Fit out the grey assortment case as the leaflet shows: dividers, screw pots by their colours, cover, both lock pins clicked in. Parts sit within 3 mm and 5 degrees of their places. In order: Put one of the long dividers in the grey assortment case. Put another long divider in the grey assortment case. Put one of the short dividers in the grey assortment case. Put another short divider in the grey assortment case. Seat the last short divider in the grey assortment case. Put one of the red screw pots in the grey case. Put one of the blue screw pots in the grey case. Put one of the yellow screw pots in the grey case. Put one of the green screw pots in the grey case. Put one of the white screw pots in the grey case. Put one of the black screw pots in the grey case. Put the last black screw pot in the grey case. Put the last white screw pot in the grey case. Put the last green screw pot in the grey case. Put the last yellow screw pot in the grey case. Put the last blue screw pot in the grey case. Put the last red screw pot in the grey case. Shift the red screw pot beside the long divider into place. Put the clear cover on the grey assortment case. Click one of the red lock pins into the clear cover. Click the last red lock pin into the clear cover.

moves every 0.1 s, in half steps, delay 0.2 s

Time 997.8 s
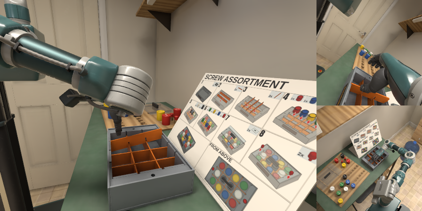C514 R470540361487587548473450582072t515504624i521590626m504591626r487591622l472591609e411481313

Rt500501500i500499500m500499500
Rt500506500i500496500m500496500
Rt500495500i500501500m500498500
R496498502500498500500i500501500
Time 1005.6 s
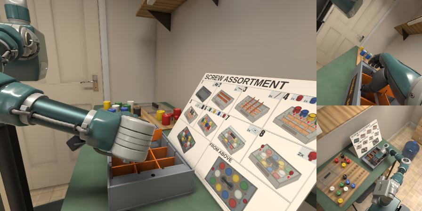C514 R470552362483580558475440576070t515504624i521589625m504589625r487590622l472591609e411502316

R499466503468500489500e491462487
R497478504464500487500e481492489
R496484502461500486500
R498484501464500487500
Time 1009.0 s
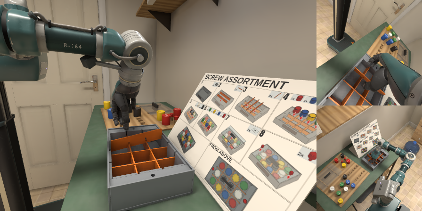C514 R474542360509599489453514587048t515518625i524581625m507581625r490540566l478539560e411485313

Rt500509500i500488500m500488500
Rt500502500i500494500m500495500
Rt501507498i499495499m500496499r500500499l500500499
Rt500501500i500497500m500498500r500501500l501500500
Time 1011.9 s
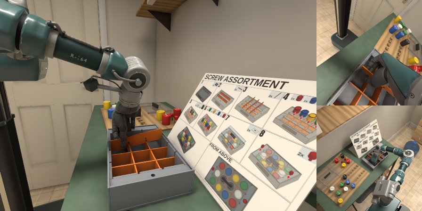C514 R473559359508598480455522586014t515532624i524561625m506560625r490540566l478539560e416477316

R496516502
Rm500504501
hold
Rm500504501
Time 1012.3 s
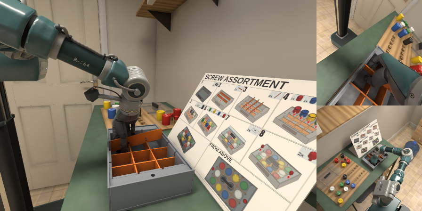C514 R473563358508598480454522586013t515532624i524561625m506559625r490540566l478539560e418475317

Rm500505501r499499500
hold
hold
Rm501505501
R495500503498500501500m501506501
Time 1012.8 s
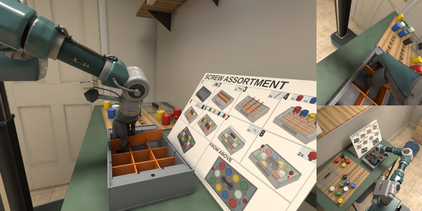C514 R473563358509598480454522586014t515532624i524561625m506560625r490540566l478539560e418475317

Ri500499500m500503501
Rt500504500i500496500m500497500r501500500
Rm500496500
Rt500504500i500495500m500495500
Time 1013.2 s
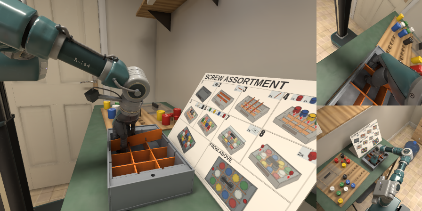C514 R473563358508598480454521586013t515532624i524561625m506560625r489540566l478539560e418475318

Rt500504500i500495500m500496500
Rt500504500i500495500m500496500
Rt500504500i500495500m500496500
Rt500504500i500499500
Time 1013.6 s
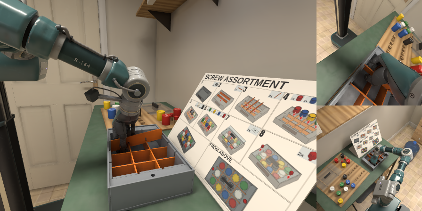C514 R473563359508598480454522586003t515537624i524555626m506554625r490540566l478539560e419475318

Rt500504500
Rt501507498i498494498m500497499l501500499
Rt502517492i497488495m499492495r500500497l501500497
R498500501t503527486i496483493m498487492
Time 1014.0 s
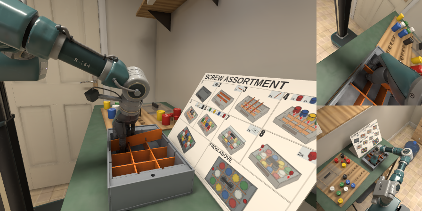C514 R473563359508598480454522586000t515540625i524554626m506551625r490540566l478539560e418475318

R496502502t503527486i496483492
R496504502r500500497l500500498
R496506500i495484493l500500498
Rr499500497l501500498
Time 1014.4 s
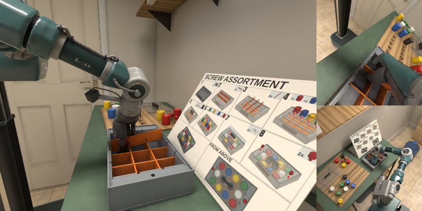C514 R473564359508598480454522586000t517542623i525552625m508547623r491540563l479539557e419474318

Rl501501498
Rt501527487r499500497l500501498
Rl500500498
Rt500527486r500501497l500500498
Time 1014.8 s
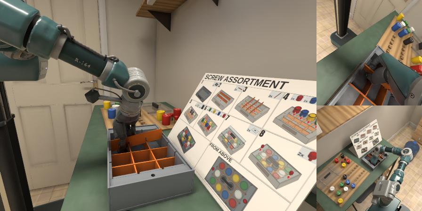C514 R473564359509598480454522586000t517543623i522550625m507546623r490541560l479540554e419474318

Ri498486494l500501498
Rt499527486l500501498
R495504498496500500500m498491495r500501497
R493502499490498498500i494487494l500501499
R493500499485496497500
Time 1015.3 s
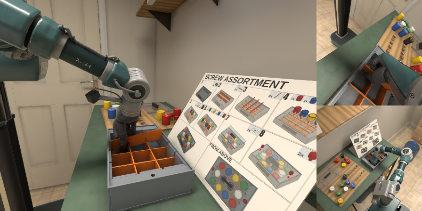C514 R474564359509597479455523586000t518543623i527550625m506544621r490543558l479541551e419474318

R493498499485496497500t498527486
R493498499489498496500e504498503
hold
Rt498526487i494484493m500494496
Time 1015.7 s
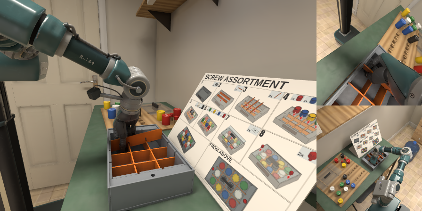C514 R474564359511595471454531584000t518544623i526552626m505543621r490543556l478542551e420472319

R493500499496498502500
hold
hold
R493496499495498498500t497525487
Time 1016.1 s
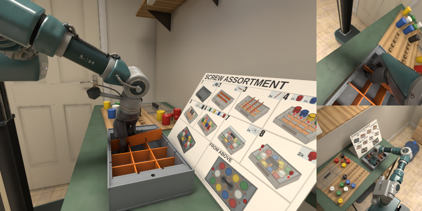C514 R474564359511595471455531584000t518544623i525552626m506543621r491543556l478542551e420472319

R493494499489498496500
R491492500487498496500
R492490502487498496500
hold
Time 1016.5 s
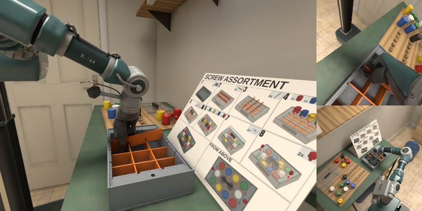C514 R474564359513594467455535582000t518544623i525553626m506544622r491543556l478542551e420472319

Rt496523488i494481492r499500500
hold
Ri495481491m499492494
Ri497480491m499491494
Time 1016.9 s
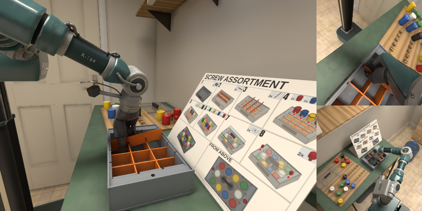C514 R474563359513593466456536582000t517545623i522554627m506544622r490543556l478542551e420472319

R491490505489498496500
R491490505485498497500t495522489m499490493
R490490507482498496500
R488490508482498496500
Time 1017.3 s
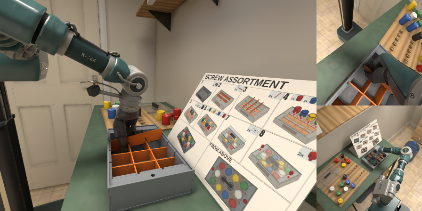C514 R474563358514592464456538581000t517546623i524555627m505544623r490543556l478542551e420471319

R488490508485496497500t494520490i495479492m499489492
hold
Ri495479491m499489491
hold
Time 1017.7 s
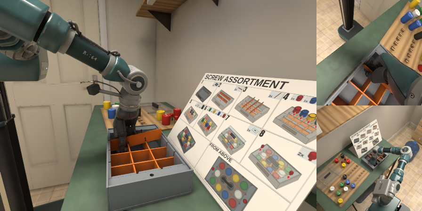C514 R474563359515591462456541580000t517546623i526556627m506545623r490543556l478542551e421470320

hold
R494494505496498500500t494519490i500475489m499488490
R495496503505498502500
R495500503511498504500t493519490i500475488
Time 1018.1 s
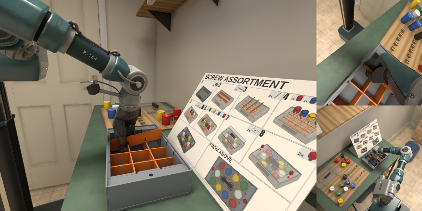C514 R473563359513592463456539581000t516546623i518555627m505544623r490543556l478542551e421470320

R496500500514498506500i497480491
R494498501514498506500t493521489i497484493
R493496499514500506500i497486494m499494497
R494496501511500504500
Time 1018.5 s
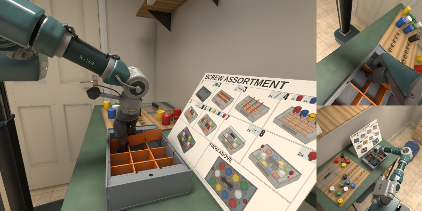C514 R473564359510596474455528585000t516545623i522551626m505542621r490543556l478542551e420473319

R496498500t499524488i497483493
Rt499525487i497483492
Rt495524488
Rt497519492i495488495m499496497
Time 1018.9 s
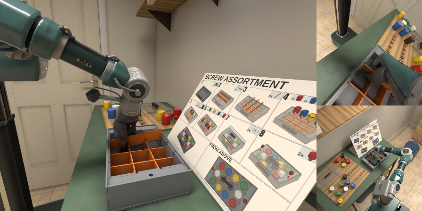C514 R474564360509597478455524586000t517544623i525550626m506542622r490543556l478542551e419474318

Rt499506498i500496499m499499499
R495498498t501499500i502500500m500501500
Rt501499500i501501500
Rt500499500i501502500m501502500
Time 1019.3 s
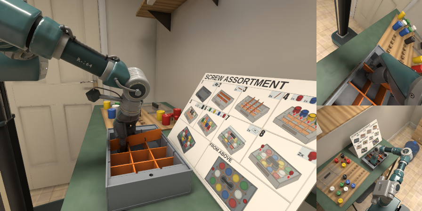C514 R473564360509597478455524586000t517542624i524552626m505542622r490543556l478542551e419474318

Rt500498500i501502500m501503500
Rt499494500i501508499m502510501r500500501l500499501
Rt498490500i501513499m502518503r500498505
Rt498492500i500514498m500514502r500499504l501498505
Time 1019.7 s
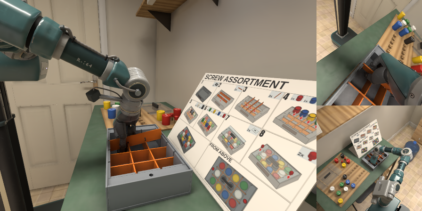C514 R473564360509597478455524586000t518540624i524553626m506546622r490543556l478542551e419474318

Rt498496500i499512497m499510502r500498508l501499503
R496498500i499508498m500508502l501499506
R496484500i499501501m499508503r500498506
R496468500i500495502m499508503r500499506l500499504
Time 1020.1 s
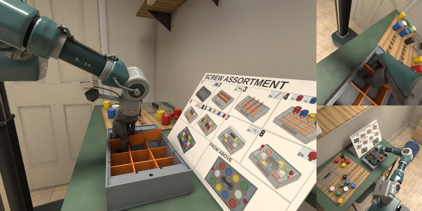C514 R473563359509597478454524586016t515532624i524567623m507558624r490542562l479540556e419474318

R494454501r501498505
R495448503i500495501r501498504
R495450503r500499499
R496452502m500498499r500500497
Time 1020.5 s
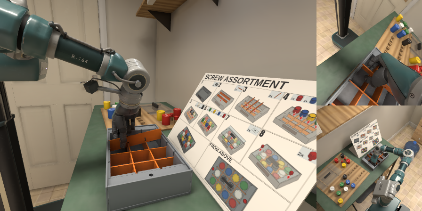C514 R473556359509597478455523586017t515532624i524563625m506566626r490540569l478539559e414479315

R497454499m501496499
R497458499497500499500
R496472500
hold
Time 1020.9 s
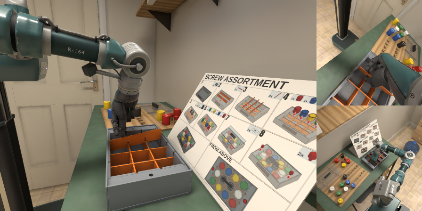C514 R473547359509597478455523586015t515532624i524562626m507563626r490540567l478539559e412483313

hold
hold
R515496508503502496500
R534492514505502493500
R547488517506502490500
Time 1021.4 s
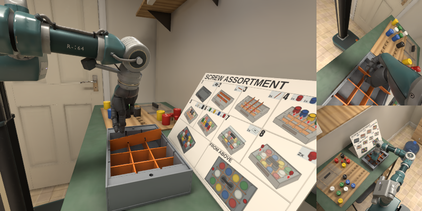C514 R473545359509597478455524586015t515532624i524562626m507562625r490540567l478539559e412482314

R548490516505502488500e535448525
R548494516505502488500e533460526
R549496518505502488500e531466527
R548500518505500488500
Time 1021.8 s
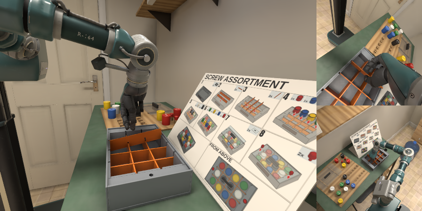C514 R483544362515597481458524588015t515532624i524562626m507562625r490540567l478539559e419470319

R548502518505500488500
R545504518506502490500
R541504515506502490500
R524502508
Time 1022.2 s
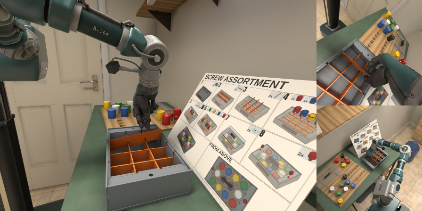C514 R494544366522596484460524589015t515532624i524562626m507562625r490540567l478539559e426465325

R506500504
hold
hold
hold
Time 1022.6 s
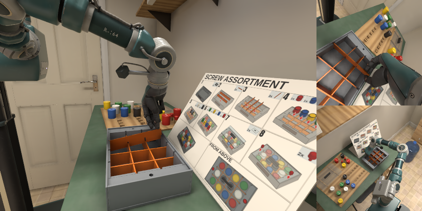C514 R499545367525596486462523589015t515532624i524562626m507562625r490540567l478539559e428465327

R496510502
R497522504
R498530505
R498530505
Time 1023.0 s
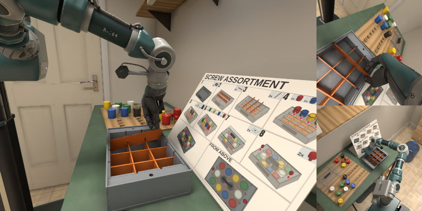C514 R499546367525596486462523589015t515532624i524562626m507562625r490540567l478539559e429465327

R497528504
R496528502
R496528500502500499500
R497530499
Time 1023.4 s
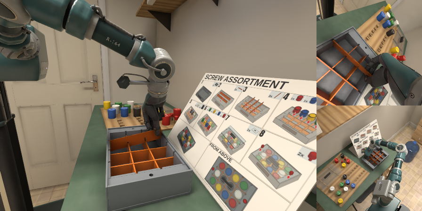C514 R499552368525596486462523589015t515532624i524562626m507562625r490540567l478539559e431466329

R498528501
R496526502
R495518503
hold
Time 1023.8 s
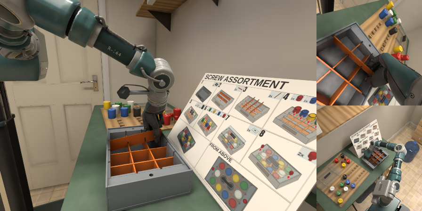C514 R500558367526596487462522590014t515532624i524562626m507560625r490540567l478539559e432468330

Rm500505501
hold
Rt500501501i500496500m500500501
Rt500504501i500494500m500497501
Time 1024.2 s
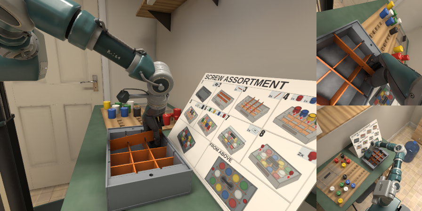C514 R499559367526596488462522590013t515532624i524562626m506558625r490540566l478539559e432469330

Rt500504500i500494499m500496500
Rt500506500i500494500m500495500
Rt500506500i500494500m500495500
Rt500505500m500496500
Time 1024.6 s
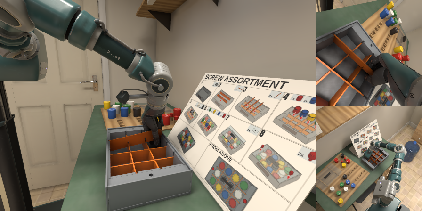C514 R499560368526596488462522590004t515536625i524555625m506554625r490539565l478539559e432469330

Ri500498499m500500499
Rt501509497i499496498m500497498r500501500l501500499
Rt502519492i498492496m499493496r500501498l501501498
Rt503528485i496488494m499488493r500500497l501500497
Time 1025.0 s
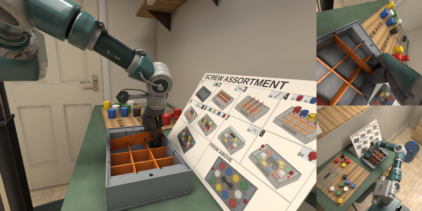C514 R499560368526596488462522590000t515539625i524550625m506551624r490539566l479539559e432469330

Rt504529485i496488494r500500497l501500497
Rt504529485i497488494m500490494r500500497l500500497
R501500502t505528486i499487494m502493496r500500497
Rr500500497l500500498
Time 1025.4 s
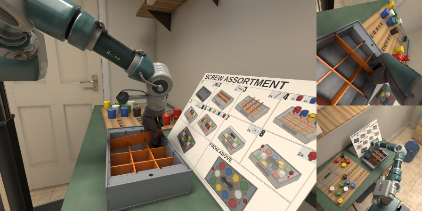C514 R499560367526596488461522589000t514542623i520549624m503545621r490540563l479539556e432469330

Rr500500497l500501498
Ri497489495l501501498
Rr500500497l500501498
R501500502r500501497l500501498
hold
Rr500501497l500501498
R501498502496504502500
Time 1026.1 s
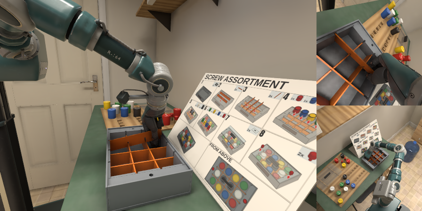C514 R499560367527596487461523589000t515542623i523548624m505545621r489542560l478541552e433469330

R501496502492504502500r500501498
R501494502490504503500r500501498
R501492502489504505500
R501490502489504505500i496488494r501500498
